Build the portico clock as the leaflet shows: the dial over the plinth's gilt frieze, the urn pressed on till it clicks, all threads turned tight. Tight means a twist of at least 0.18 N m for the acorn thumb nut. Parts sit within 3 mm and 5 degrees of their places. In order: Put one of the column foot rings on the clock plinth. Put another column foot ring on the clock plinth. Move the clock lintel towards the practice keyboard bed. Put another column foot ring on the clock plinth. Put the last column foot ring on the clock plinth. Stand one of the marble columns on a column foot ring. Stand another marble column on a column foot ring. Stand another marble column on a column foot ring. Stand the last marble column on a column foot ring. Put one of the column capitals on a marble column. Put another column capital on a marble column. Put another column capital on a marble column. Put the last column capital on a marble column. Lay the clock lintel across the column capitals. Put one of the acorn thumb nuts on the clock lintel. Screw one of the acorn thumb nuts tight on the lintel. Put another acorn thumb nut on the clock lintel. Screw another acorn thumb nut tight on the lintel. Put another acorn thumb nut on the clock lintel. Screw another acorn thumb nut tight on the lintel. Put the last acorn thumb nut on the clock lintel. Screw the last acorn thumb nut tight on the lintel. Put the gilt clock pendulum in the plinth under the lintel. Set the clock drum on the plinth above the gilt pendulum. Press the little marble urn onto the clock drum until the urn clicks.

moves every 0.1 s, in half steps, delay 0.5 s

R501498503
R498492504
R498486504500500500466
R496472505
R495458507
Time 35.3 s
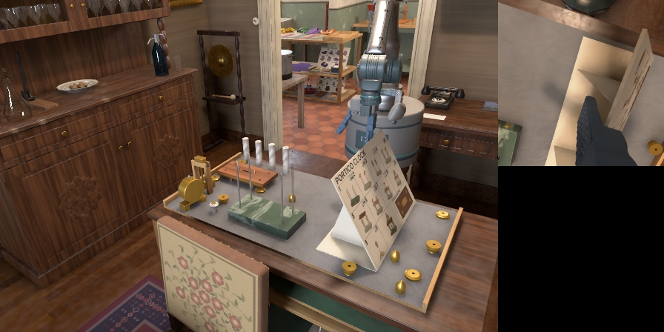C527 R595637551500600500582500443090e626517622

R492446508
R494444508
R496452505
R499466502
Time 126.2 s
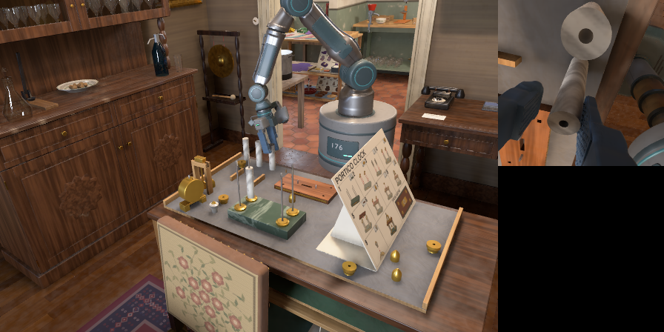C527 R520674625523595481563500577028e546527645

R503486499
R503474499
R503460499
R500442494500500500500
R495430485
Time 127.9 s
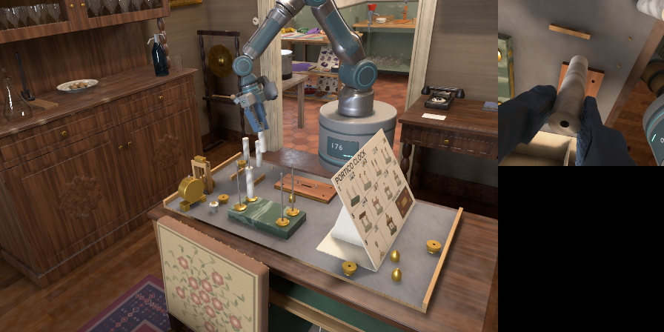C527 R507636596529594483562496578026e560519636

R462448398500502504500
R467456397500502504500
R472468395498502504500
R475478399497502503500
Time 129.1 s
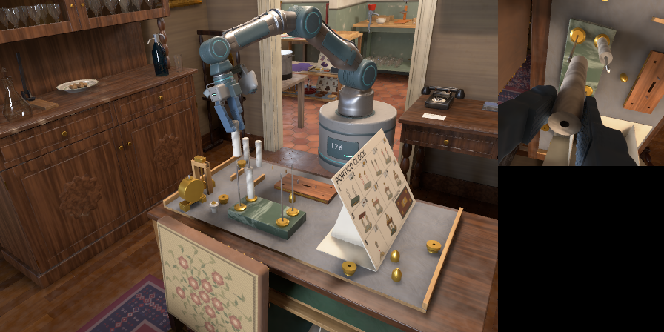C527 R487614538524596483563498578026e547544607

hold
hold
R504500502
R504504502
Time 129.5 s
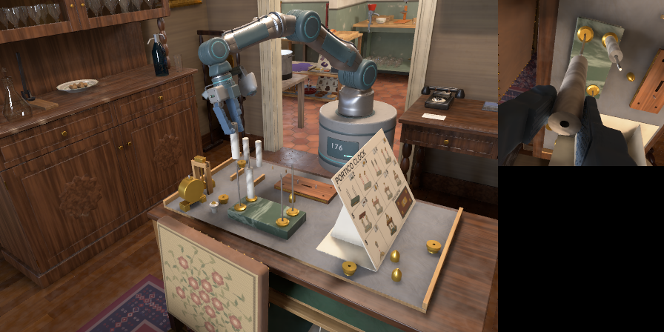C527 R487614536523595481563500577026e547544606

R504508502
R504512502
R504518502
R504526502
R504536502
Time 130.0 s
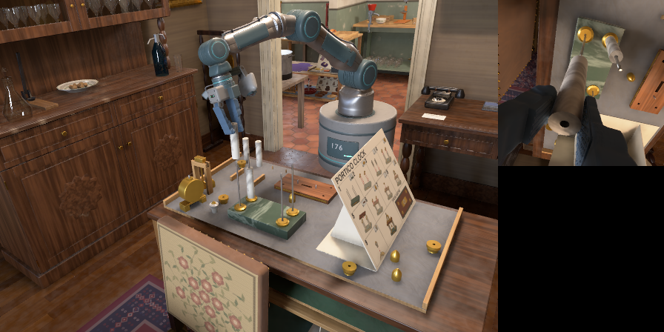C527 R487615536523595481563500577026e547545606

R504546502
R504554502
R504560502
R504564500
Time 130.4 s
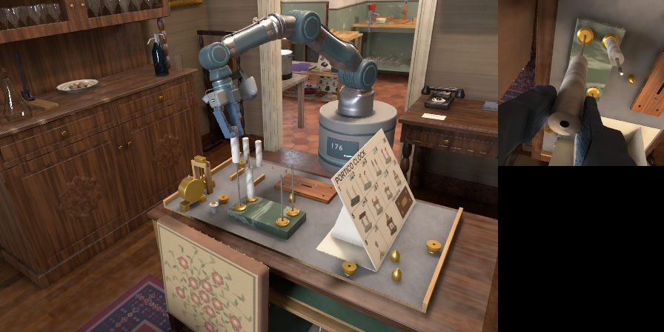C527 R487620536523595481563500577026e547545606

R504564500
R504564502
R504564502
R504564502
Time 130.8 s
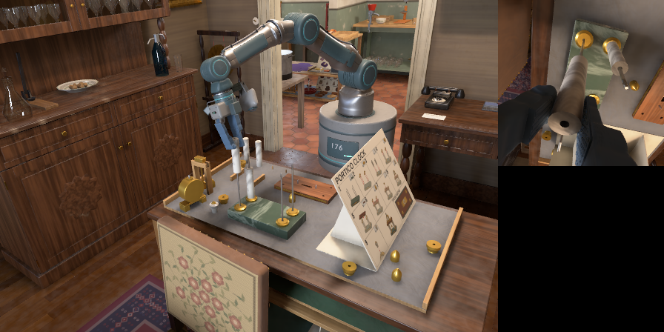C527 R487631536524595481563499577026e545548605

R504562502
R504556502
R504548502
R504536502
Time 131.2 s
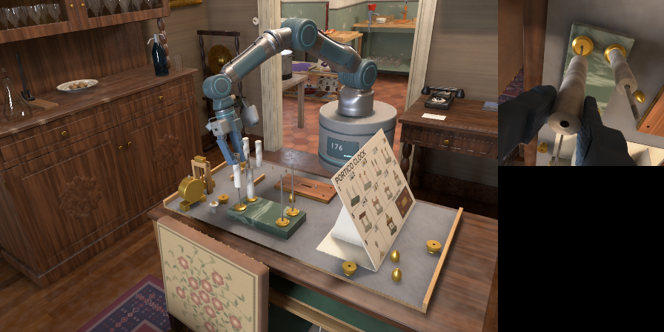C527 R487645536524595481563499577026e543552603

R502526501
R502514501
R504504502
R504498502
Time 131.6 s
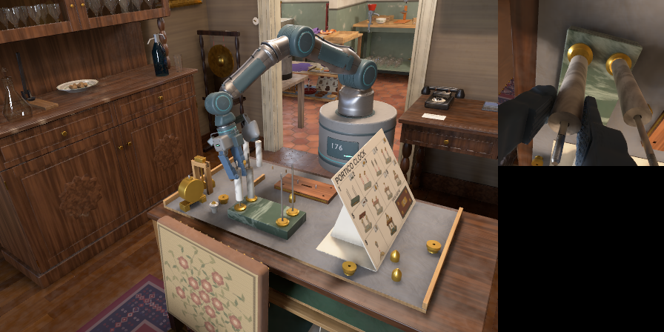C527 R487658536524595481563499577026e541557602

hold
hold
R504500502502500501510
R504500502500500500507
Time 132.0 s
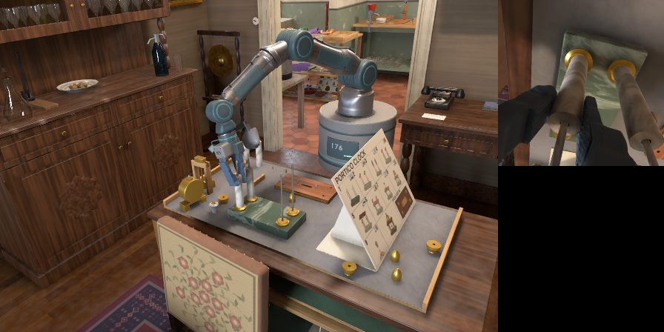C527 R487662536523595481563500577026e540559601

R504500502500500500500
R502498501
hold
hold
hold
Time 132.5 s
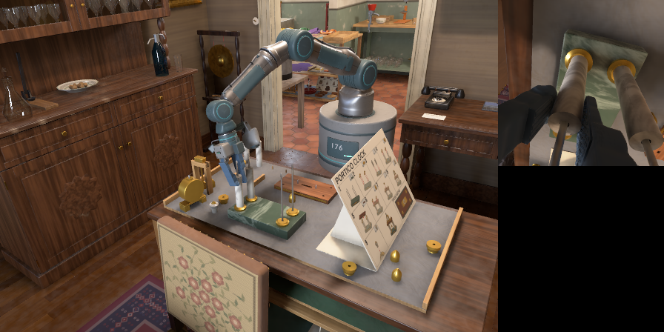C527 R487662536523596482563500577026e540559601

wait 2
R504492502
R504486502
R506474502
R505462504
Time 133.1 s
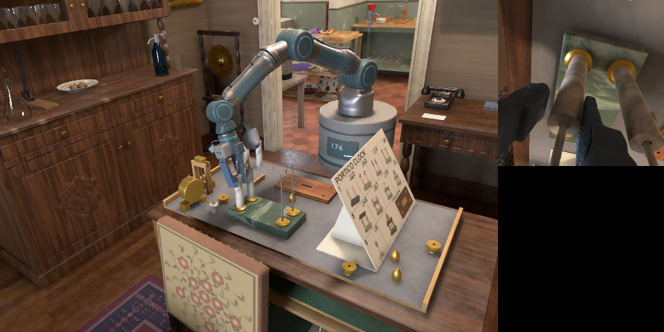C527 R487662536523595481563500577033e540560601

R505448504
R505436504
R504426512497500501500
R503422523495498502500
R502428546493498501500
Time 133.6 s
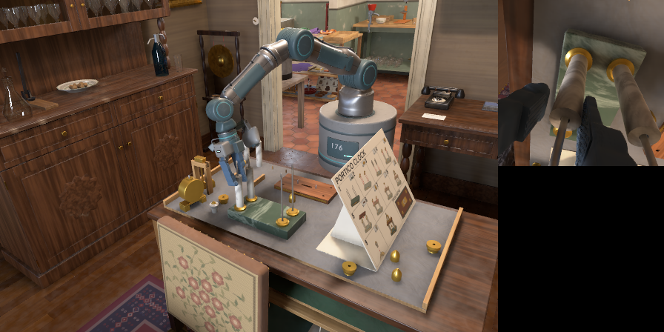C527 R487659537523595481563500577033e541557602

R504444569494498500500
R507468592496498498500
R510488606499498497506
R515508615502498496500
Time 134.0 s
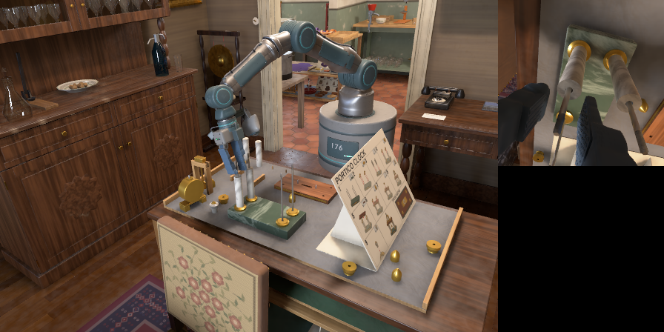C527 R487646538523595480563501577033e544548606

R521520617502498494500
R523528616505500493500
R523530616506500496500
R525532617506500496500
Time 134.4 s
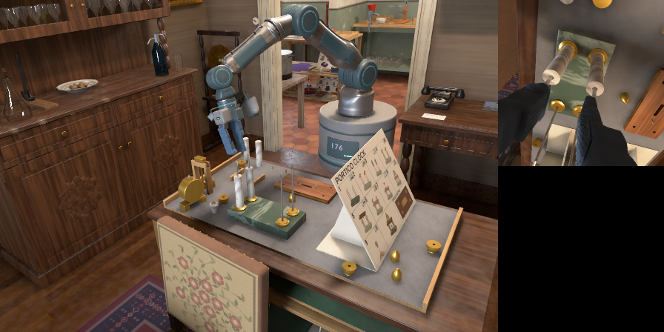C527 R488637553523595477562504578033e547537617

R525532617505500498500
R526532615
R526530615
R526530615504500502500
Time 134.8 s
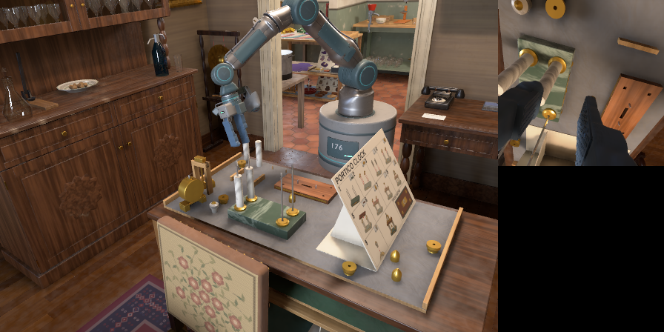C527 R491642577526594478562501578039e548531627

R527532613
R526532608503502503500
R526534604502502505500
R523530590
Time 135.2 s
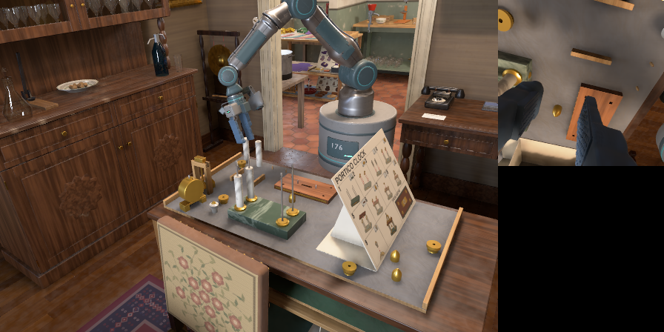C527 R496649601527594480562499578039e548527638

R520526571503500503500
R513520547
R510512528504500502500
R506504511
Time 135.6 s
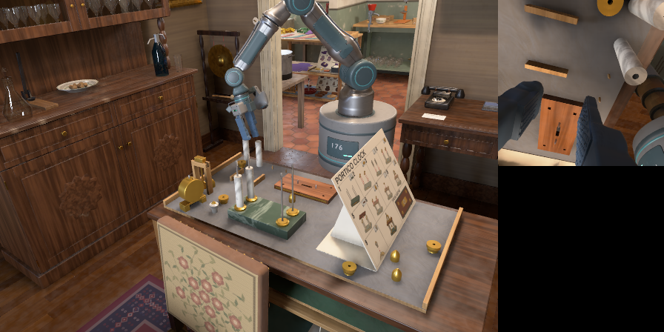C527 R501656624526595480563499578039e548525648

hold
hold
hold
R504502500
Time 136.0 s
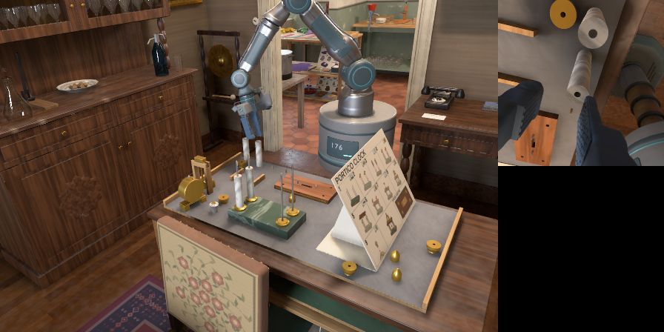C527 R504661637524595480563500577039e547525653

R505510498
R508518497
R509524495
R511530494
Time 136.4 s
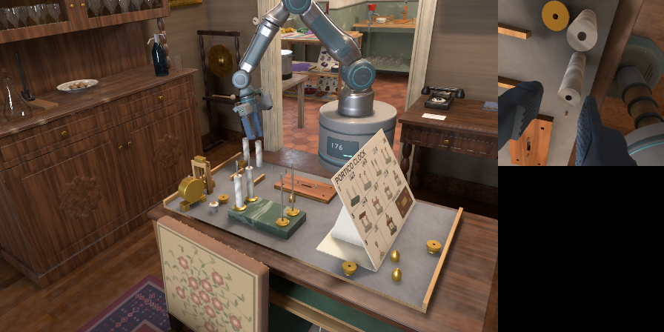C527 R504662638524595482563499577039e547525653

R511532494
R510530496
R506524496
R503516497
